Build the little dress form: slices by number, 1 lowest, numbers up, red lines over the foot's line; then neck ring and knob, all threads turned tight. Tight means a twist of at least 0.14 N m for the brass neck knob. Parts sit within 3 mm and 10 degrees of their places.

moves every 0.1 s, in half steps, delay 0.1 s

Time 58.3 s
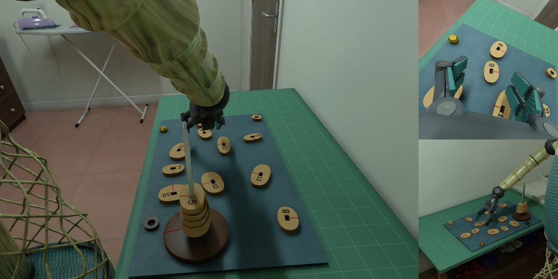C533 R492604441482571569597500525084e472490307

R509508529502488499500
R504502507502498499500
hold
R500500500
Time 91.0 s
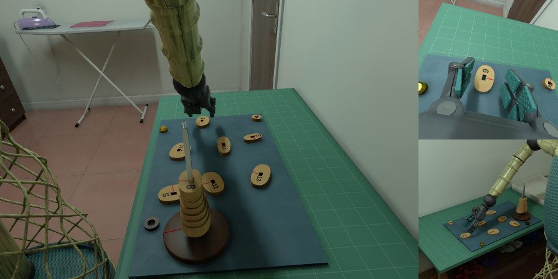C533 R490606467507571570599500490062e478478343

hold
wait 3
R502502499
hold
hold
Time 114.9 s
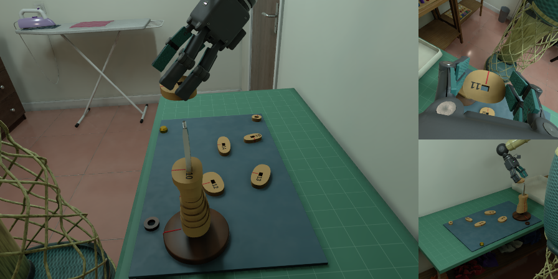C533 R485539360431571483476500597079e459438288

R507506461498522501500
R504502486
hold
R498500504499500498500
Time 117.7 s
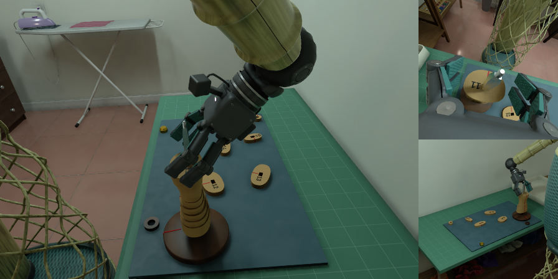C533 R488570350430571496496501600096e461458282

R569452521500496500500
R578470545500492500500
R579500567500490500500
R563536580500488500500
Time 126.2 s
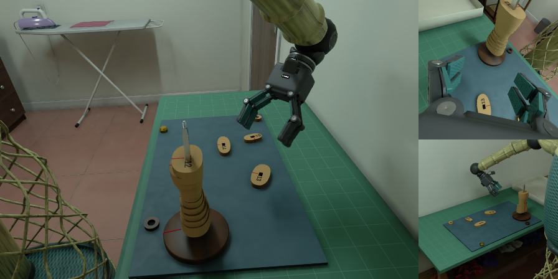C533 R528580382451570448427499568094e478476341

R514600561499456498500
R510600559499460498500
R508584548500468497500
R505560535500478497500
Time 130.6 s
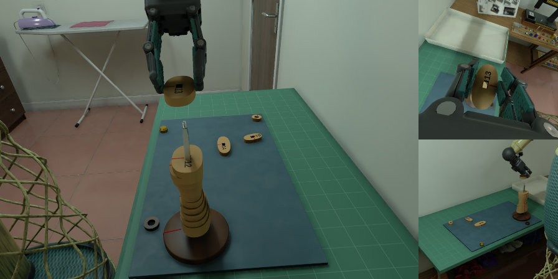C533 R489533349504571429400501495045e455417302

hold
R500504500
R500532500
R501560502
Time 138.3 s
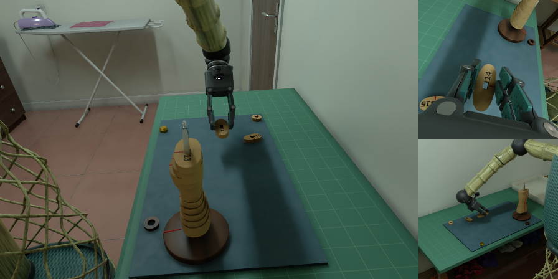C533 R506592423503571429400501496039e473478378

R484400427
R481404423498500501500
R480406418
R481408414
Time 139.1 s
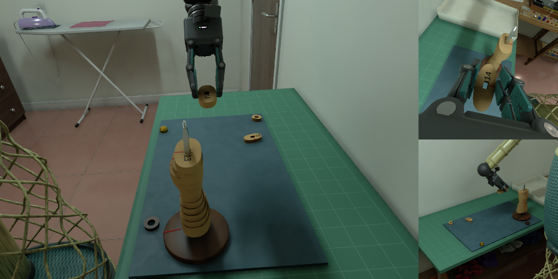C533 R498552387504571430400501495039e471438340

R477434397
R479440393
R480448387
R481458399498500501500
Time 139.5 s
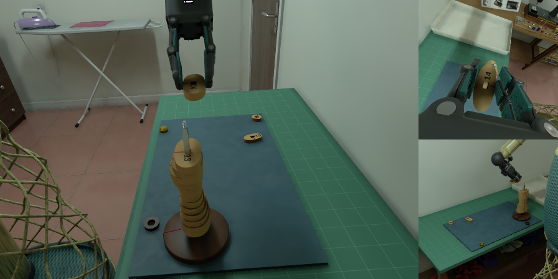C533 R493538364504571430400500495039e463424318

R485470422
R491484451
R498494481
hold
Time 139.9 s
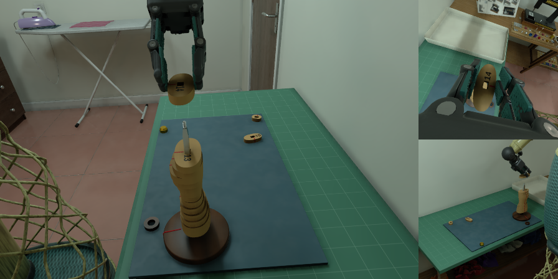C533 R490533349504571429400500495039e455417302

R500500503
hold
hold
R499532498e513524500
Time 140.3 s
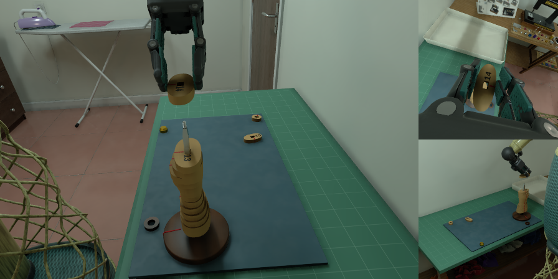C533 R490533349503570429400500495039e455417302

R497562500e526542507
R500562500
R501550502500500500500
R498542501
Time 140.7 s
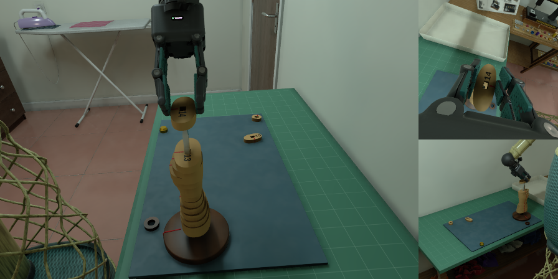C533 R490544349503570429400499495039e459424303

R497540500
R497546500
R500550500
R498544501
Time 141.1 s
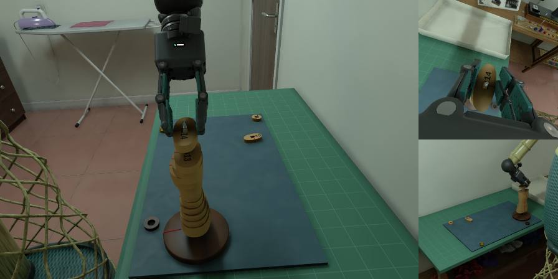C533 R490554348503570429400500495039e463430306

R498530501
R498516501
hold
hold
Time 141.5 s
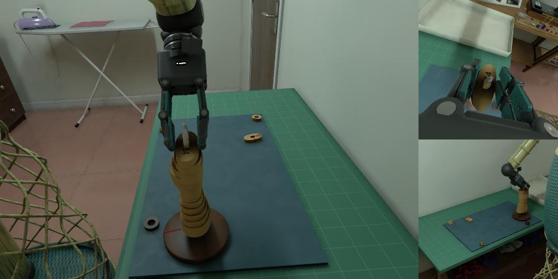C533 R490560349503570429400500495039e465434308

hold
R500498500500500500513
hold
hold
hold
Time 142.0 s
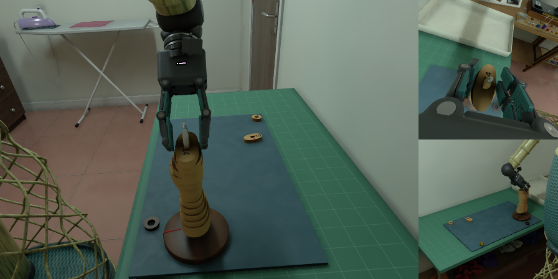C533 R490560349503570429400500495051e465434308

R498490510
R498476525
R499458550500494500500
R504446577500484500500e499472543
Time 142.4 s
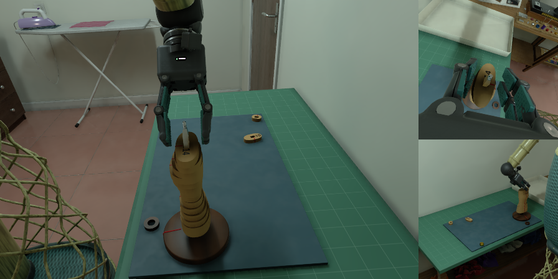C533 R490557351503570429400500495052e465433309

R513454598500470500500
R526480613500456500500
R538508619500446500500
R544530617500440500500
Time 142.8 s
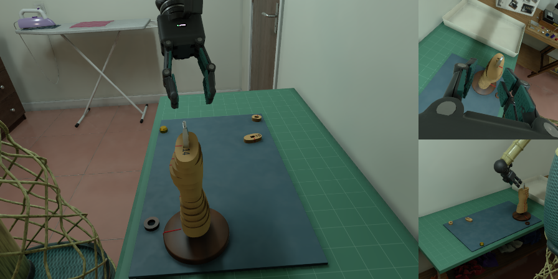C533 R493549371519570432404500473052e466428323

R546546610500436500500
R547558601502434499500
R546566594503434500500e515538550
R545574590503432500500e516546539
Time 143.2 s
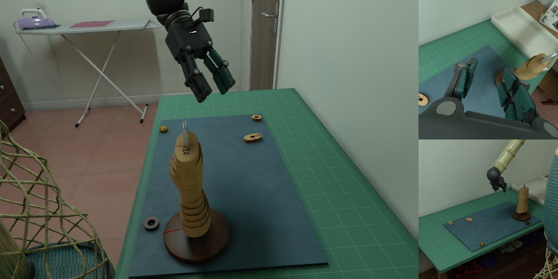C533 R503558396548570447426499432052e469432342

R546582584503432500500e515550531
R545586580502432499500e514552527
R544590578502432499500e515558519
R543594574503434500500
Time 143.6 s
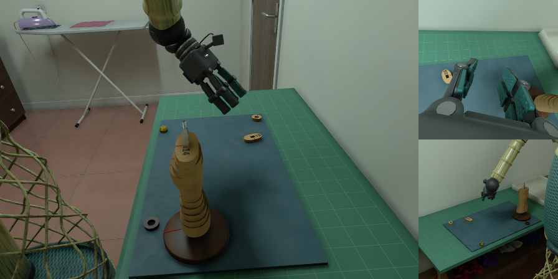C533 R514575415567570477468499405052e473443351

R541598572503438500500
R540600574503442500500
R533590566503450500500
R523570551503464500500e508566506
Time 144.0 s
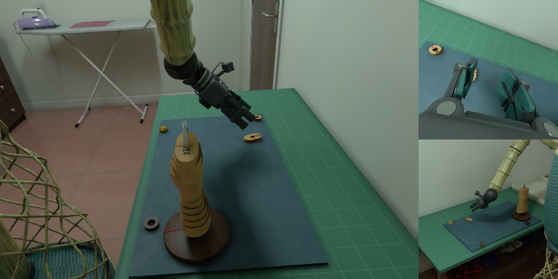C533 R523596432570571509514499401052e476458356

R514542530500478500500e504542499
R506518511e502518496
Re501504494
hold
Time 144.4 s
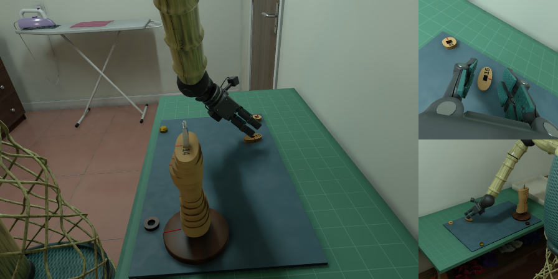C533 R527606440567571522532499405052e476468358

hold
hold
R514514504503500500500
R526528510
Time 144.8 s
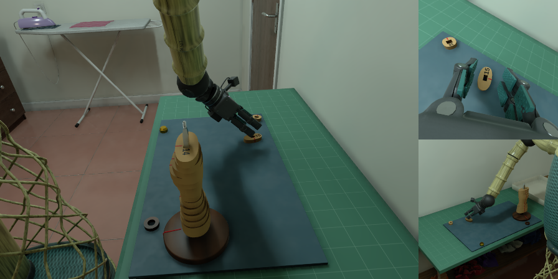C533 R527606440567571522532499405052e476468357

R525534508
R518528506
R508520504
R501512502
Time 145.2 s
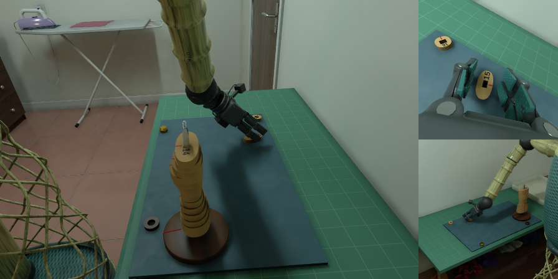C533 R532613441567571523532500405052e477475359

hold
hold
R500500500
hold
R500500500500500500475
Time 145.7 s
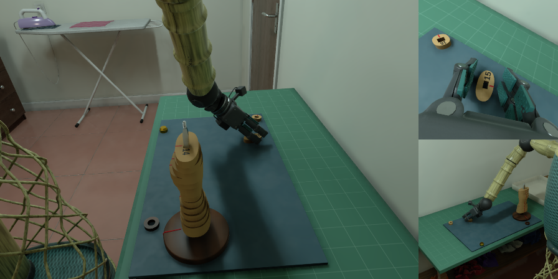C533 R532614441567570523532500405052e477476360

hold
hold
hold
R500496500
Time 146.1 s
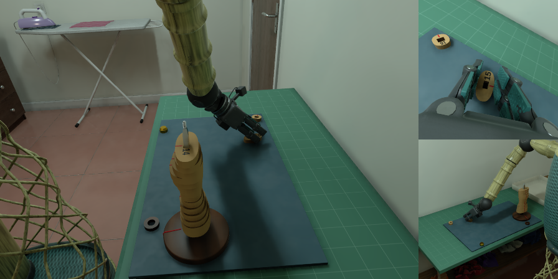C533 R533614441567570523532500405032e477476360

R500476500
R497452497500504500500
R492418484500518500500e496430495
R483396467498534501500e492410494
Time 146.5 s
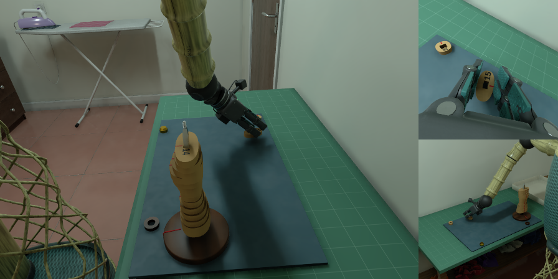C533 R532607440568570521529501404032e477471359

R477390449498542501500
R471396436498546501500
R469402427498550501500
R466406424497554500500e482424478
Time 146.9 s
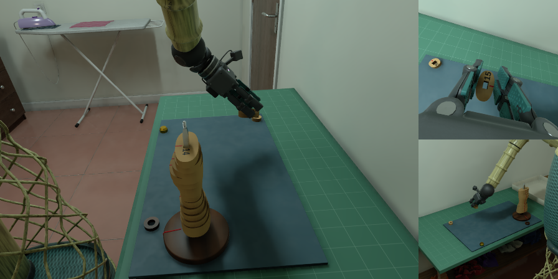C533 R527583429571571499498501400032e474451356

R464412418497558500500
R461416415498558501500
R460420414498560501500
R459424409498560501500
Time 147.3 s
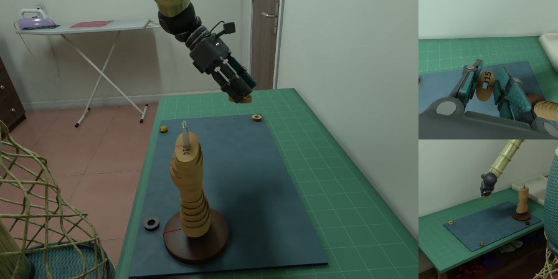C533 R518564411564571470457501410032e470435350

R457428406498560501500
R457432403497560500500e484462446
R454438400497560500500
R455444398498558501500
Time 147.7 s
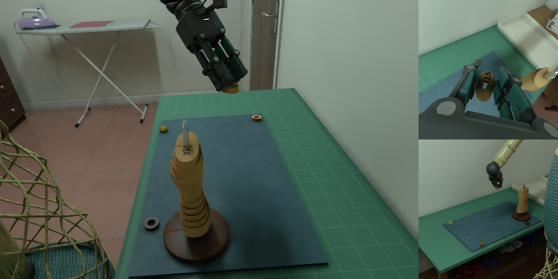C533 R509549390545571446422501437032e466425339

R452450394498554501500
R451458390498554501500
R449472387498550501500
R451484387498544501500
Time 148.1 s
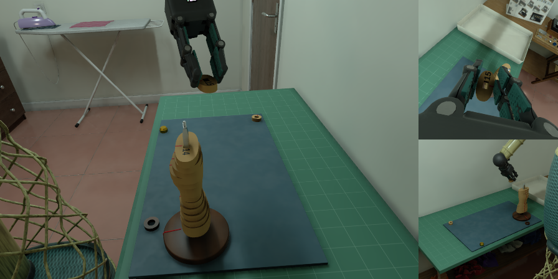C533 R498538367520571433404501472032e461418323

R461496408498534501500
R472502435498524501500
R485504469498512501500
R495502491498504501500
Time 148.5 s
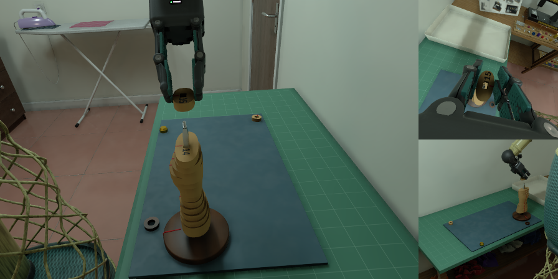C533 R490538349504571430400500494032e456416307

R498500501
hold
R500502500
R500520500
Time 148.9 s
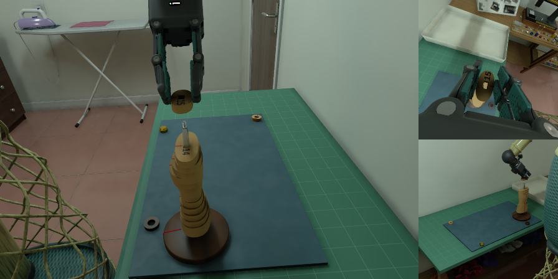C533 R490538348504571429400500495032e456416307

R500540503500502497500
R500548503e520534509
R501546502
R499546498
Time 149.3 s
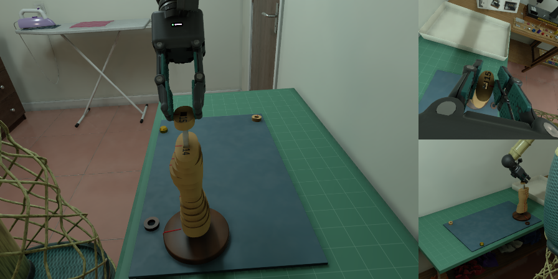C533 R490546349504570429400501496032e459421308

R497542500
R498536501
R501528502
R500516500
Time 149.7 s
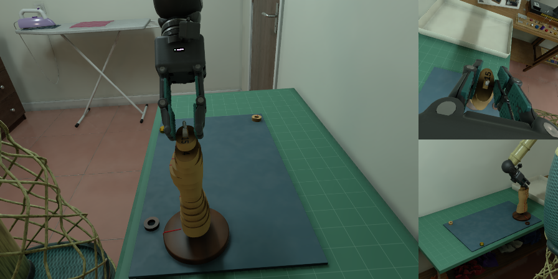C533 R490555349504571429400501496032e462427310

hold
hold
hold
R500498503500500500516
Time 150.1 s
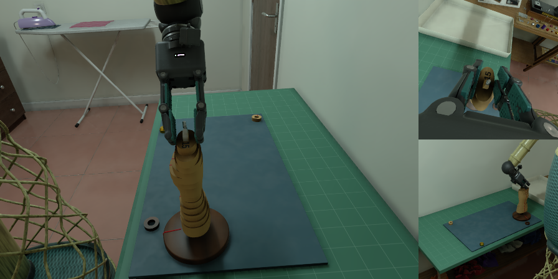C533 R490557348504571429400501496032e463428311

hold
R500500500
hold
R500498503
R498484517
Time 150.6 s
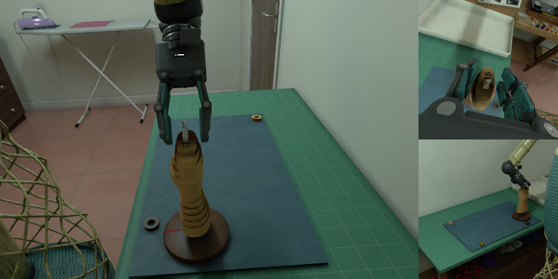C533 R490557349504571429400501496048e463428311

R497466534500498500500
R499450558500488500500
R505442581500476500500
R516458601498460501500
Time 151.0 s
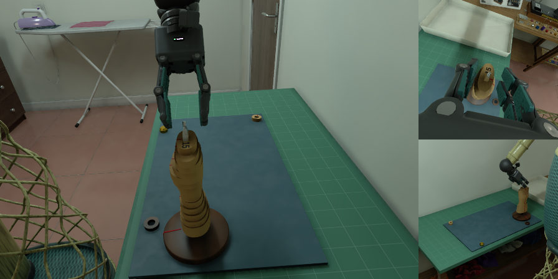C533 R490550356507571430400501492048e462424315

R527482612500448500500e507490575
R537506614500442500500e511504574
R542522611500438500500e513512572
R542534605500434500500
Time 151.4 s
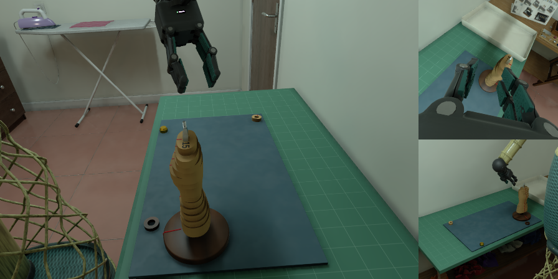C533 R495545379531571436410501457048e463420331

R543540602502432499500
R543548597503432500500
R542552592503430500500
R542556589502428499500
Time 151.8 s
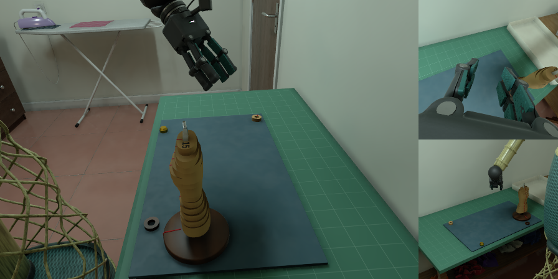C533 R505553402558571459442500419048e466425344

R541558588502428499500
R541560585503428500500e517544502
R539562582501428502500e519552495
R540566581502430499500e521556491
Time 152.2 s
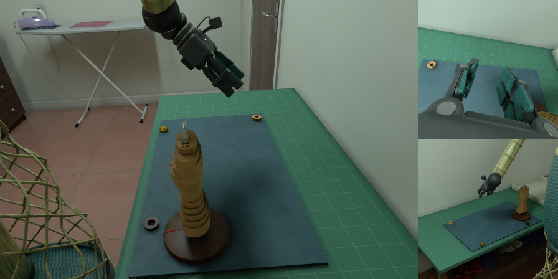C533 R514566422571571494492500400048e469432349

R540568581503430500500e521564491
R539570582503430500500e521572491
R539572579502432499500e521580491
R539574579502434499500e521592493
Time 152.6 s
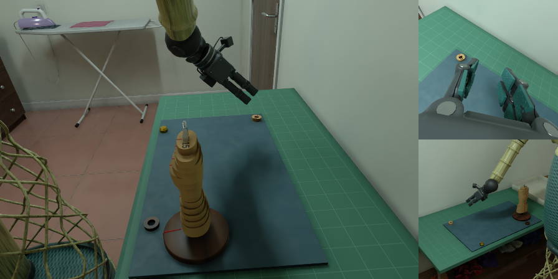C533 R524580441564571530543500410048e473445350

R538576580501434502500e519604495
R537576583501438502500
R538574580502446499500
R529562564502458499500
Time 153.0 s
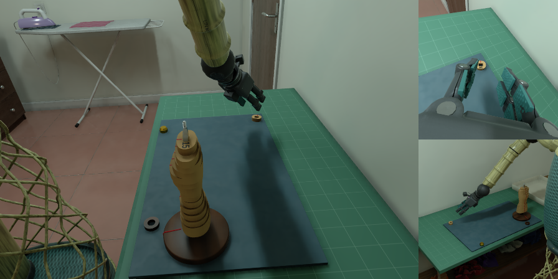C533 R532596459542571556580500440048e477466352

R521544545503472500500
R512522521500486500500
R504508505500496500500
hold
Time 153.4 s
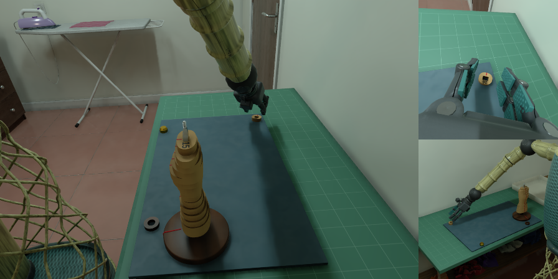C533 R537606470528571565592500460048e477483357

hold
R506516511
R511530522
R509534524
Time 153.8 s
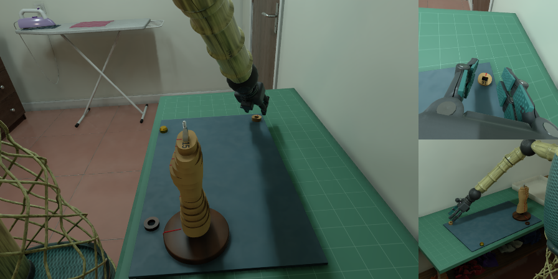C533 R538607471528570565592500460048e477485358

R507528515
R504520507
R501512504
hold
